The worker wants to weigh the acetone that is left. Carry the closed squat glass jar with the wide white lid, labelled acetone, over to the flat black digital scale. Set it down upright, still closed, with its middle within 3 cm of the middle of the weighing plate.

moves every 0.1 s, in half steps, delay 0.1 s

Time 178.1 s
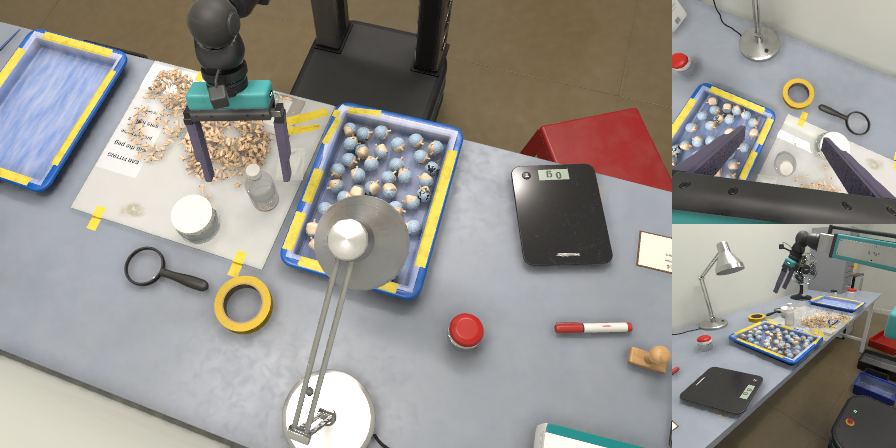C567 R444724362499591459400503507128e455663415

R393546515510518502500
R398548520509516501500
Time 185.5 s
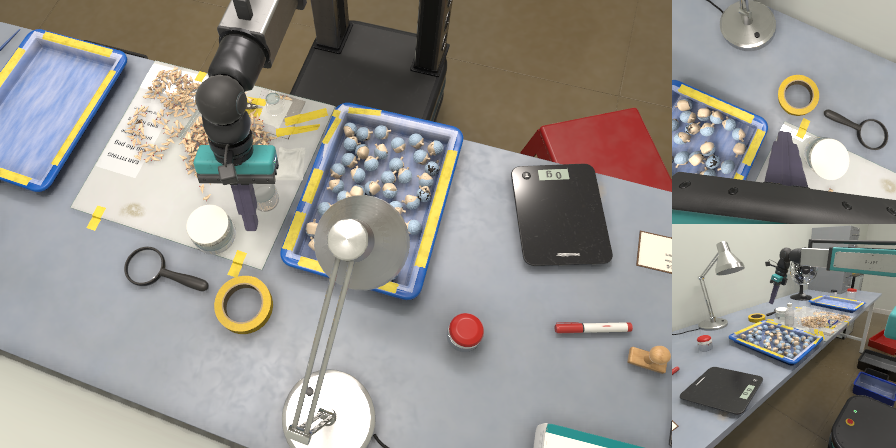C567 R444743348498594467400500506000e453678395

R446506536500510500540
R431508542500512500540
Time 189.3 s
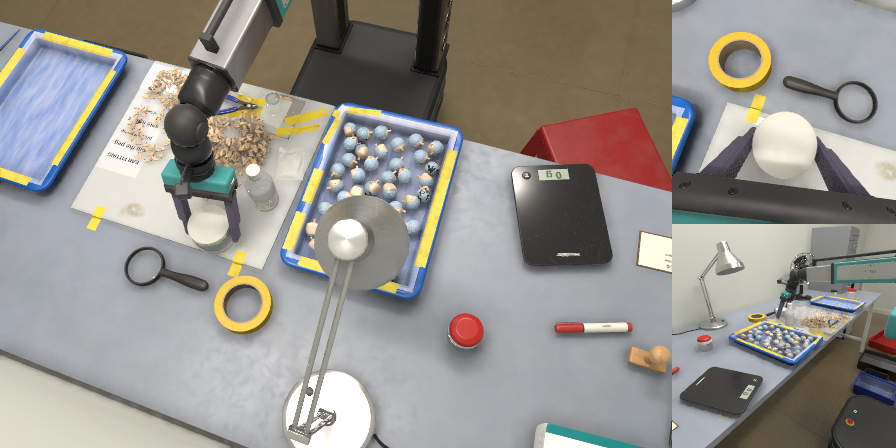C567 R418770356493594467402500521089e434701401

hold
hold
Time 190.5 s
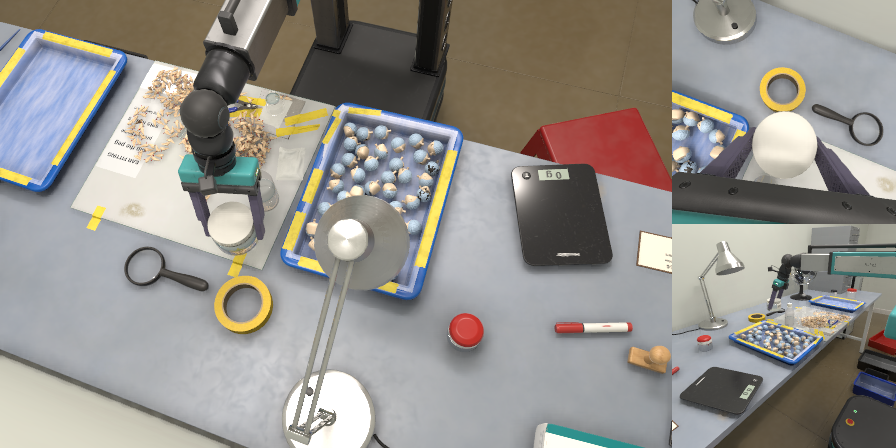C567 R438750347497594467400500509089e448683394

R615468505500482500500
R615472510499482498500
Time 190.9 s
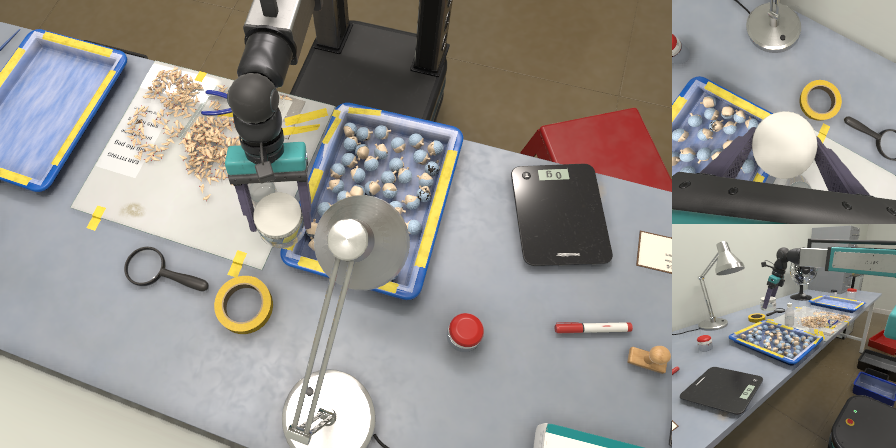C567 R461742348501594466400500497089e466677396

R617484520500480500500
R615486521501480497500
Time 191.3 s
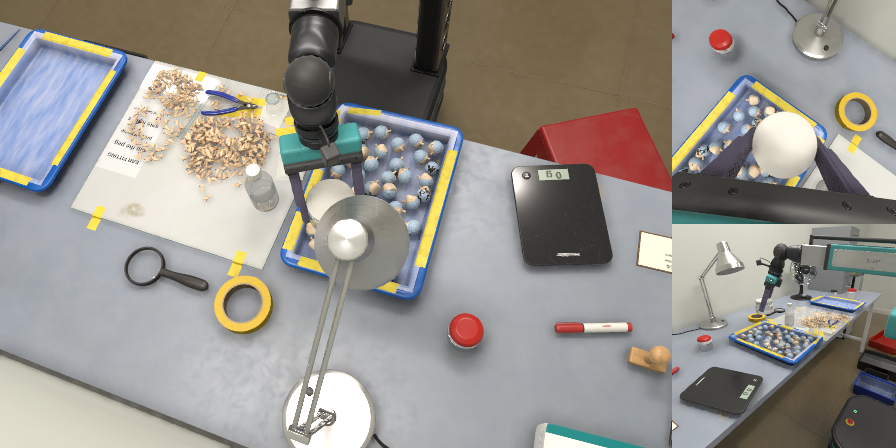C567 R485739352505594467401500483089e483675400

R620498521500480500500
R618498522502480499500
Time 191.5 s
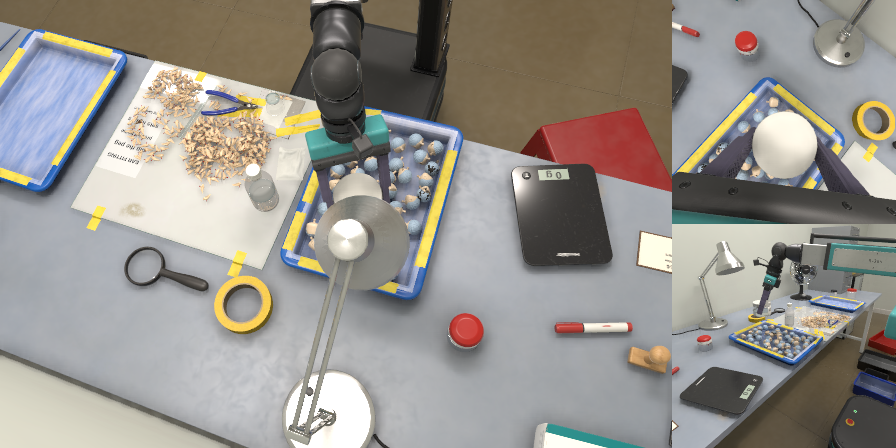C567 R498739354508594467403500476089e492674402

R617500520501480497500
R616504518499480498500
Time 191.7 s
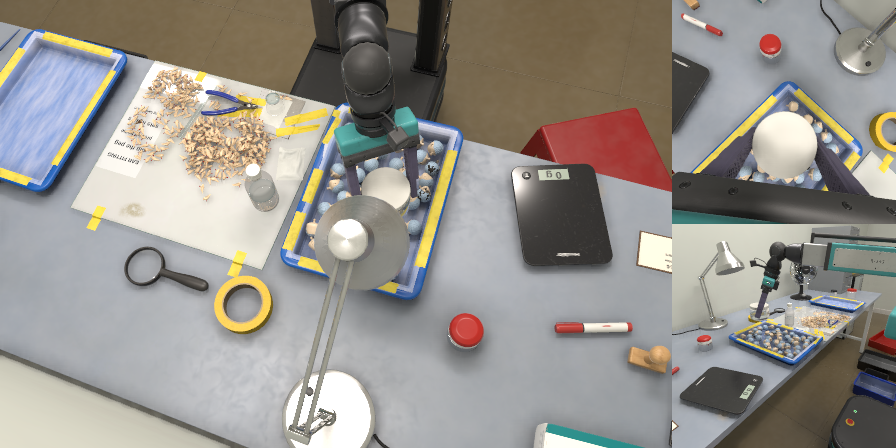C567 R510739356510594469405499469089e501674403

R617508515499478498500
R618510513499478498500
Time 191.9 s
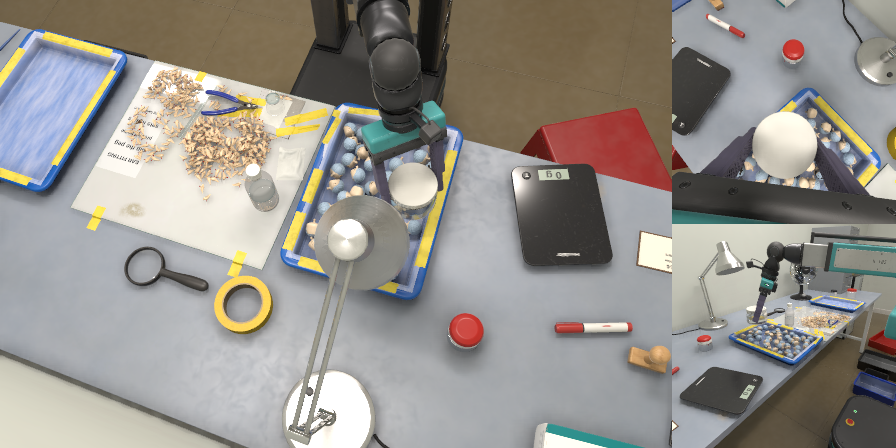C567 R522739358512594469407500462089e510675404

R618512511501480497500
R618514511502482499500
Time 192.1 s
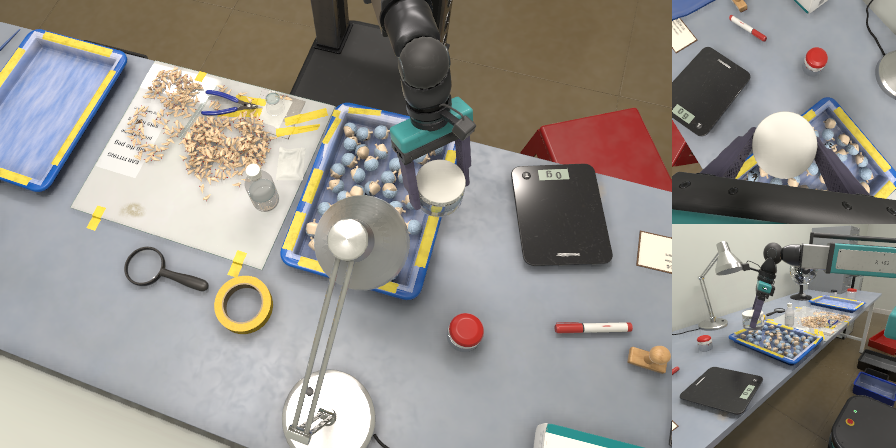C567 R534740359515594470411500455089e519676405

R618516507500482500500
R616520503499482498500
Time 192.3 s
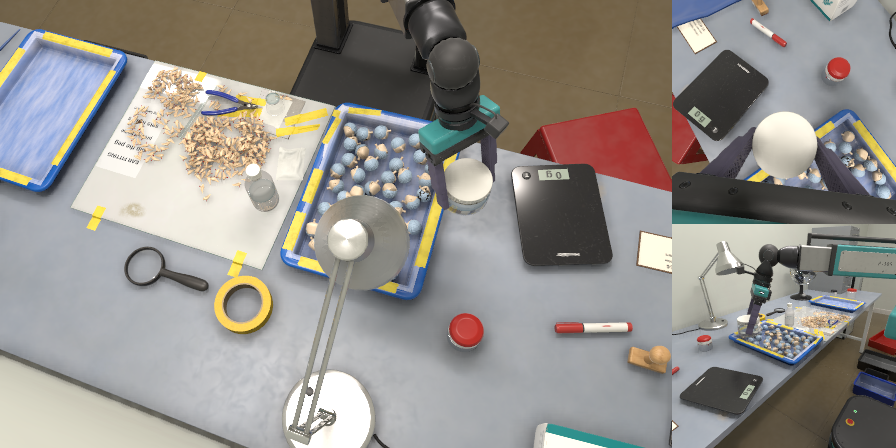C567 R547742360517594472414500449089e528677404

R615526499499482498500
R613532495499482498500
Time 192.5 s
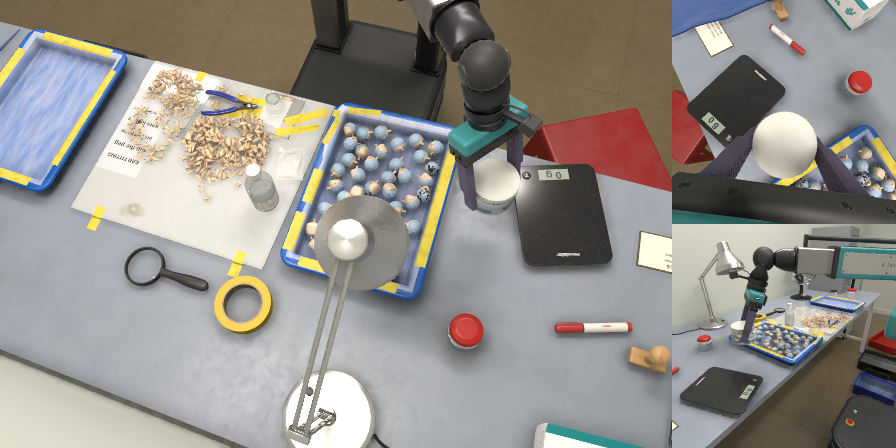C567 R562745361519594473418500443089e542680402

R611538490499484498500
R604544489501486497500
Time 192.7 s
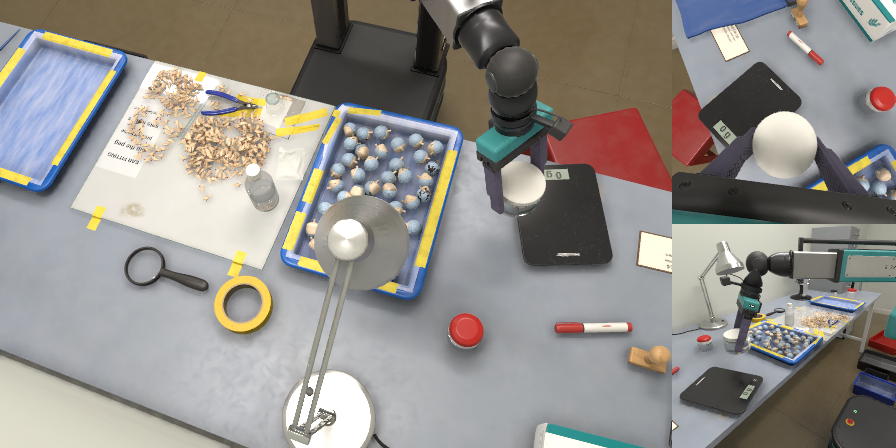C567 R571747360520594474421500439089e547682401

R590550486502490499500
R573552487500492500500
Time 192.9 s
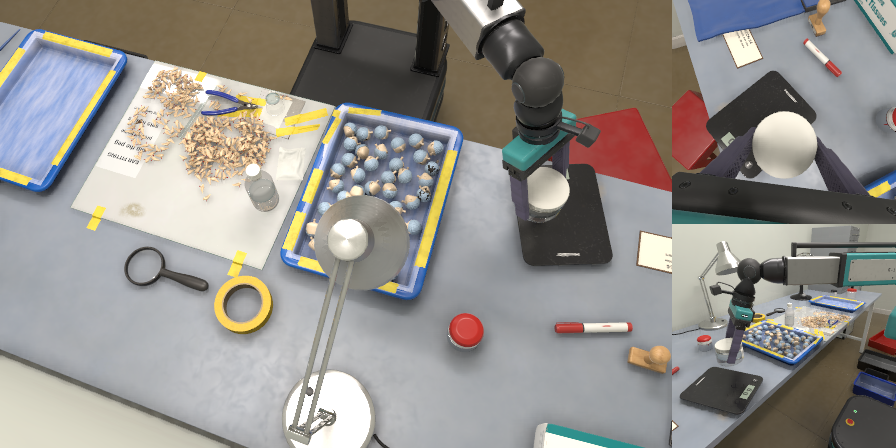C567 R582752359522594475424500435089e555686399

R549550488499494498500
R531544491499496498500
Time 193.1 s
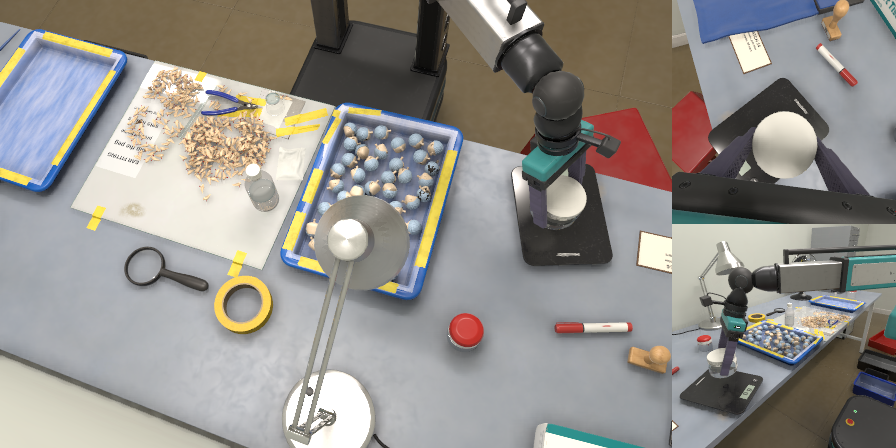C567 R590758357522595476426500433089e562690396

R514534496
R504522498
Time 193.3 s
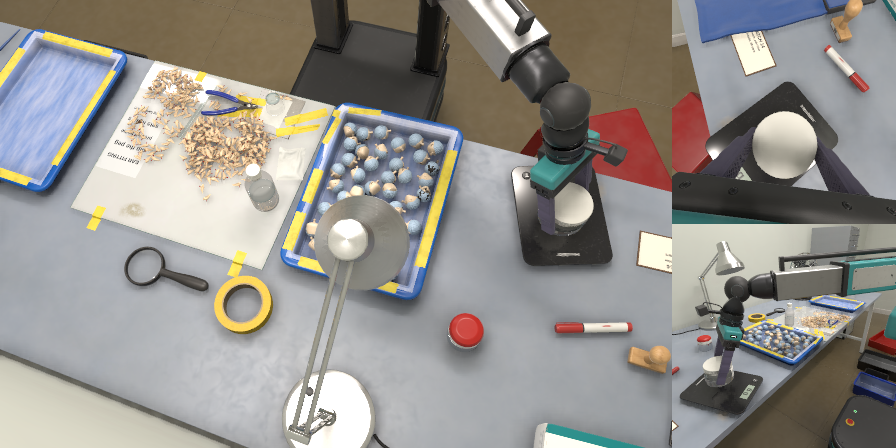C567 R593763356523594476427501431089e565695394

R500512500
R500508500
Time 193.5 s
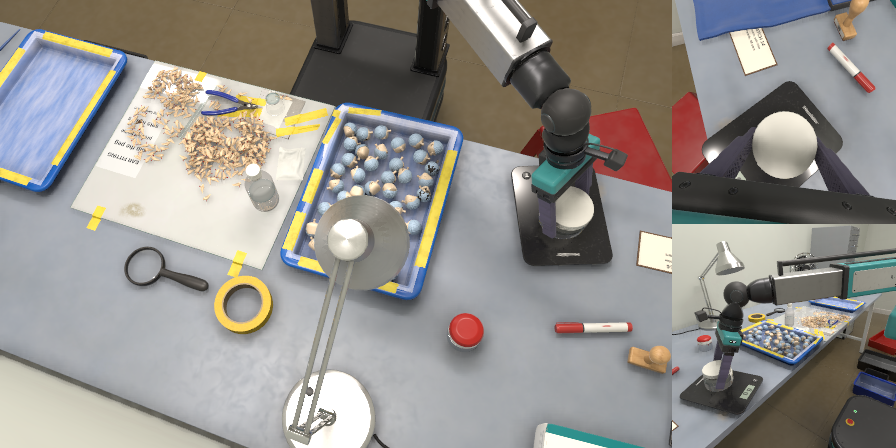C567 R594766356523594476427501431089e566698394

hold
hold
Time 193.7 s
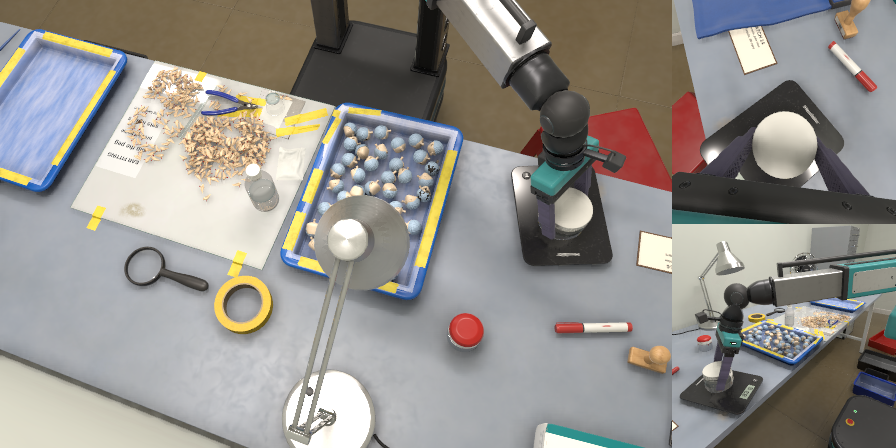C567 R594767356523594476427501431089e566698394

R500498500
hold
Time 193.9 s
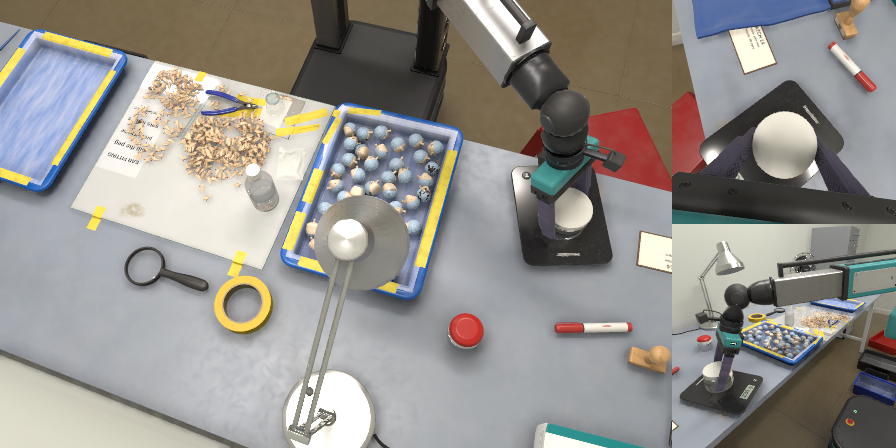C567 R594767356523594476427500431089e566698395

hold
hold
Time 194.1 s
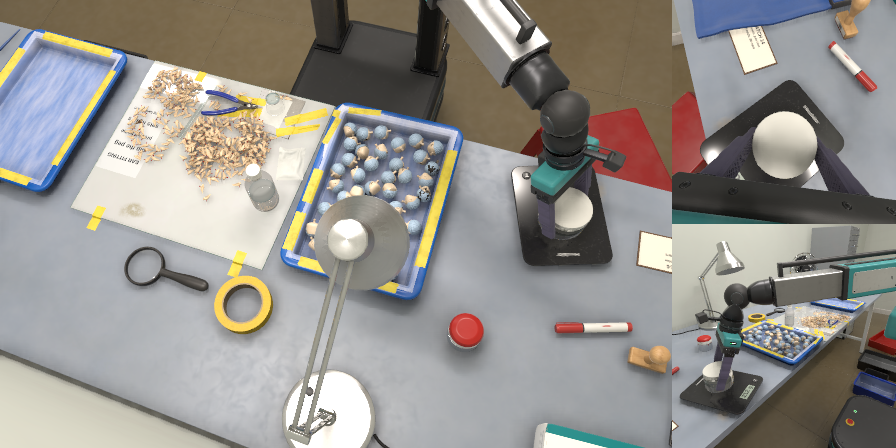C567 R594767356523594476427501431089e566698394

R500500500500500500539
hold
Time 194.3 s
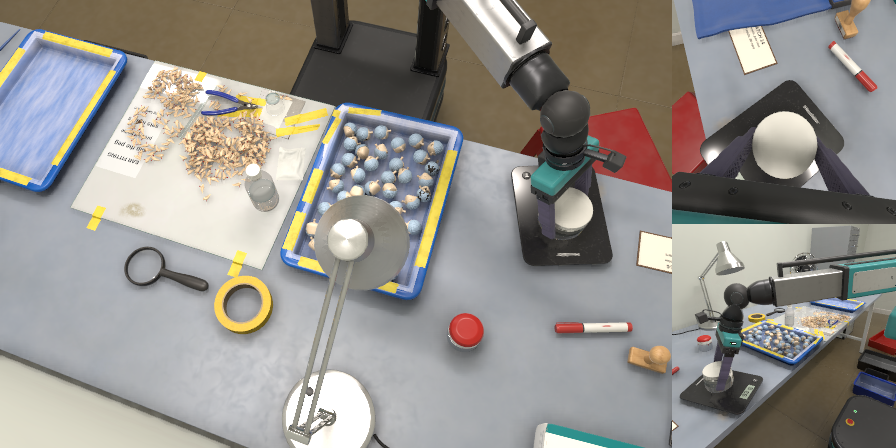C567 R594767356523594476427501431089e566698394

hold
hold
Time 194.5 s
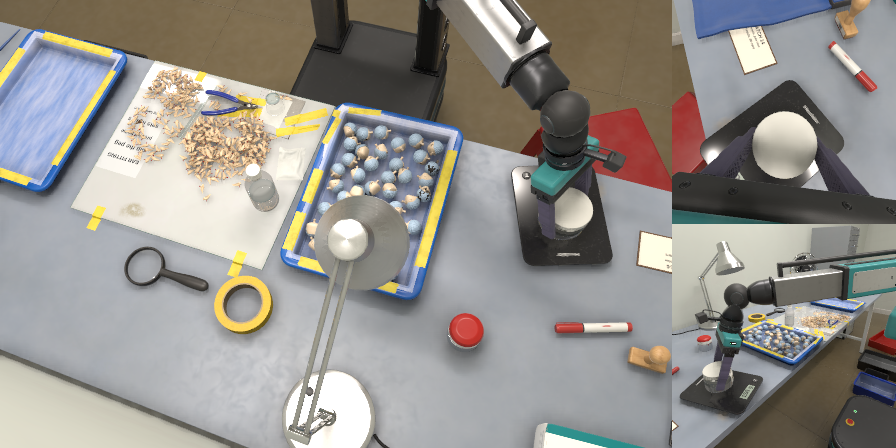C567 R594767356523594476427501431089e566698394

hold
hold
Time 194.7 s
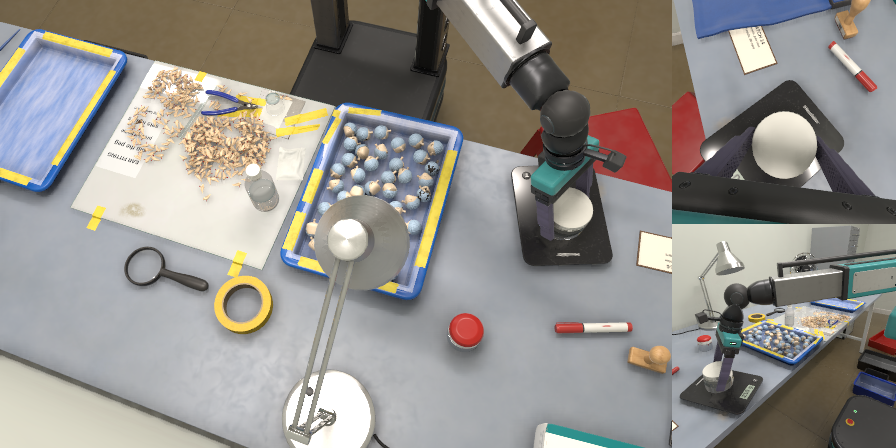C567 R594767356523594476427501431107e566698394

hold
hold
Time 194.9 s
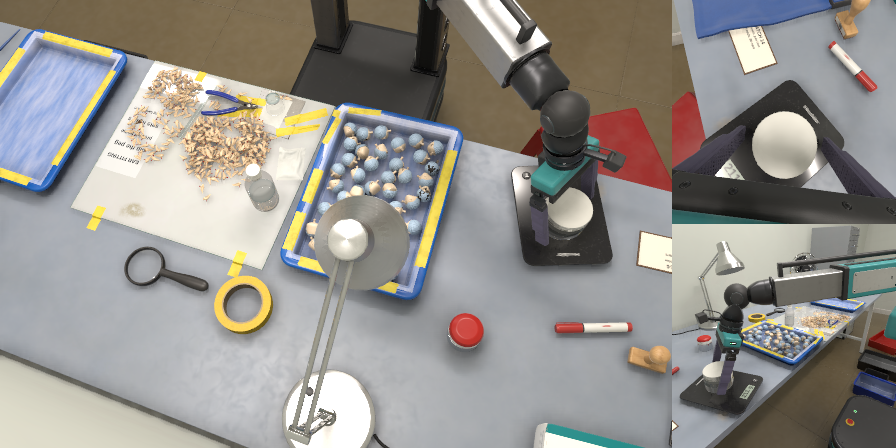C567 R594767356523594476427501431128e566698394

R498494501
R495484504
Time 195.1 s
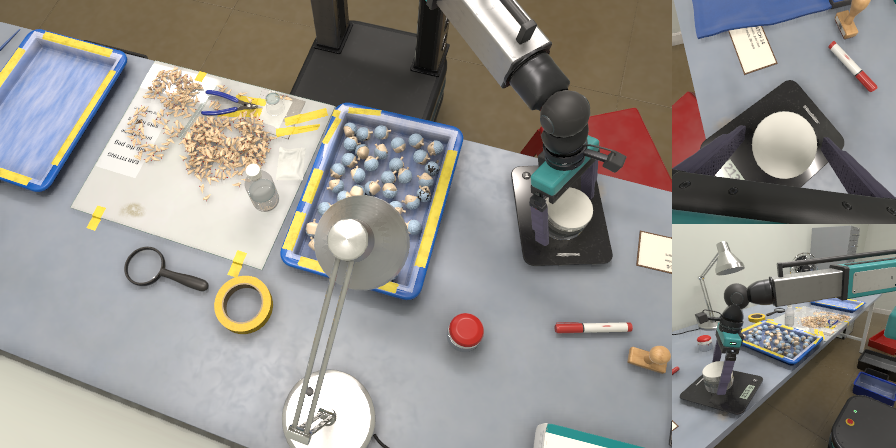C567 R594767356523594476427501431128e566698394

R489462511
R482432519
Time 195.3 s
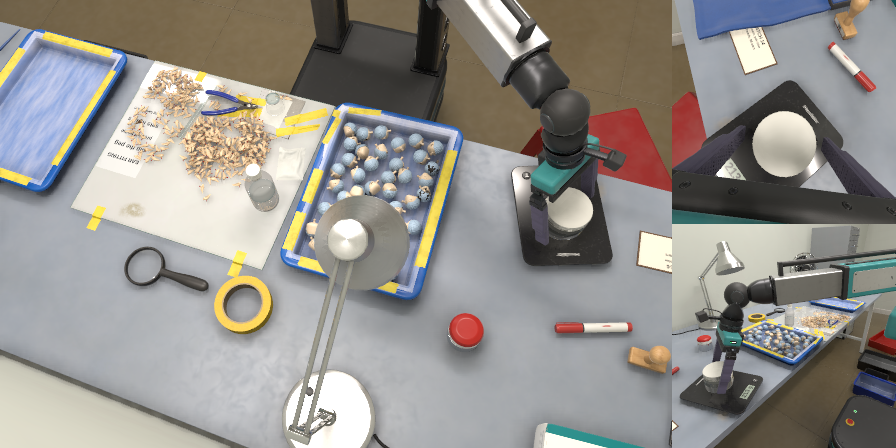C567 R594765356523594476427501431128e565697395

R475410524
R473400524
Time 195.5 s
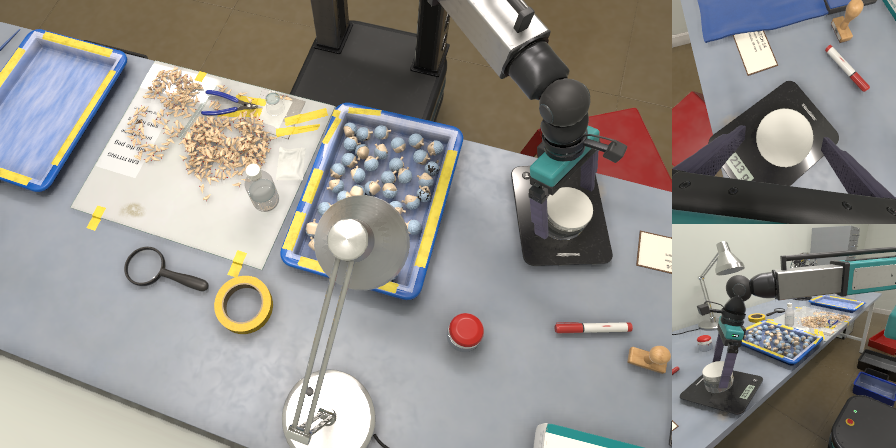C567 R592759358523594476427501431128e564691397

R477410523
R485434515
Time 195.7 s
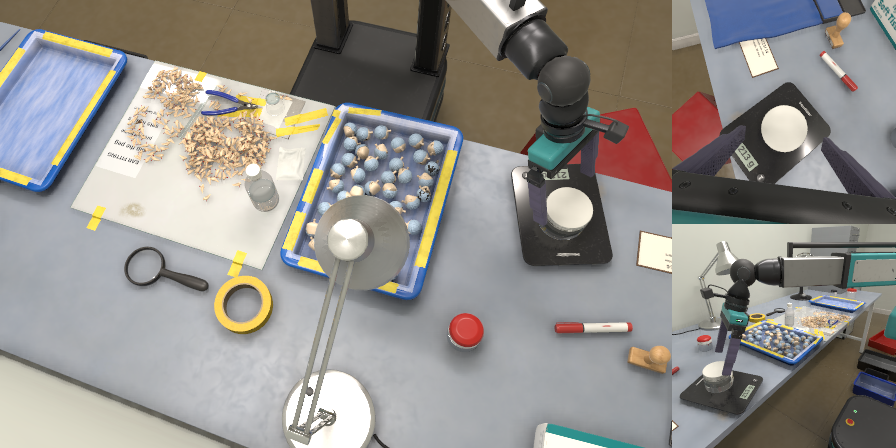C567 R589748361523594476427501431128e561682399

R491462510
R497484503
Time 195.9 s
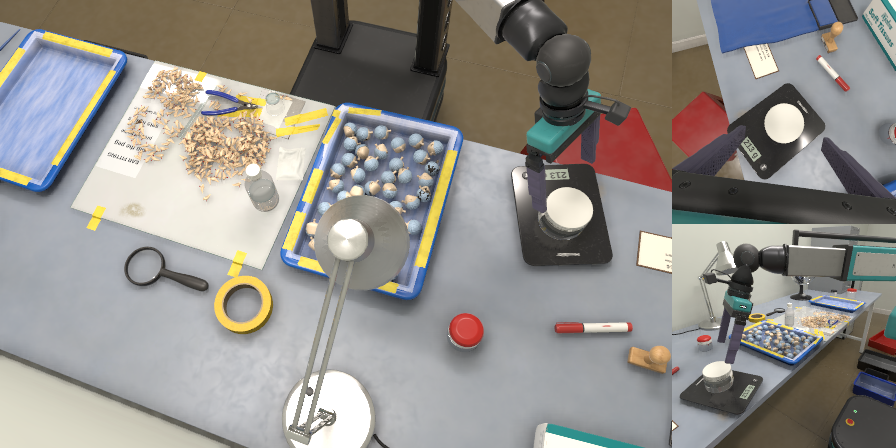C567 R588741363523594476427501431128e559676401

hold
hold
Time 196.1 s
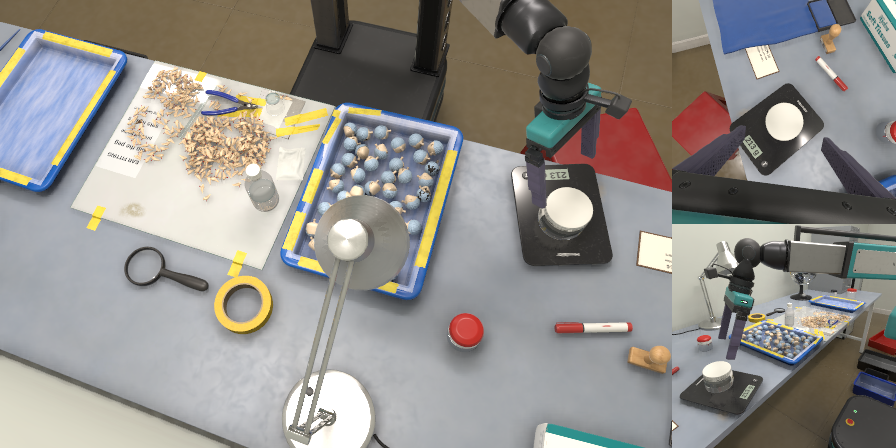C567 R587739363523594476427501431128e559674402

R500500500
hold
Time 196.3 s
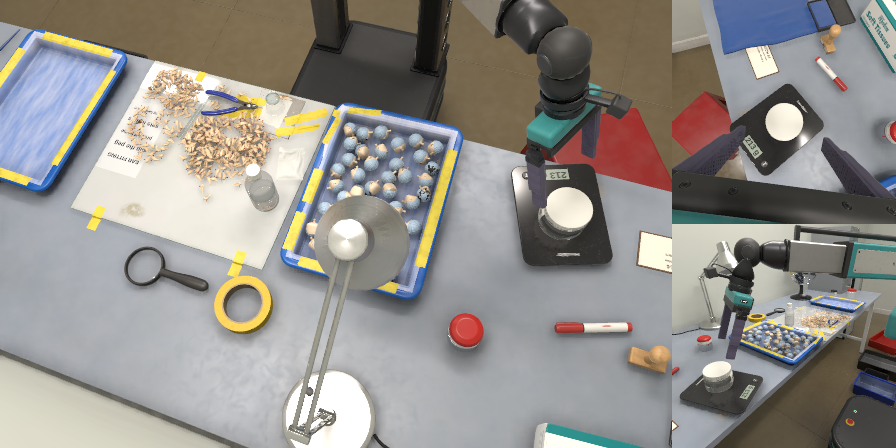C567 R587739363523594476427501431128e559674402

hold
hold
